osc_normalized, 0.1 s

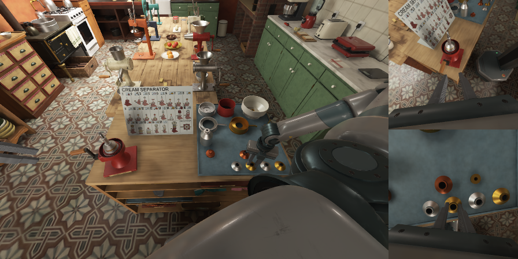R 261 -497 876, -1 0 -100, -77 -64 0, 27. L 649 315 1132, 4 -50 -87, -100 -8 0, 36. Base. Head -32 50. Camera 120 -41 1602, 54 -33 -77, -53 -85 0

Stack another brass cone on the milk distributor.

[0.047, 0.075, 0.092, 0.000, 0.000, 0.000, 1.00, 0.000, 0.000, 0.000, 0.000, 0.000, 0.000, 0.44, 0.000, 0.000, 0.000, 0.000, 0.000]
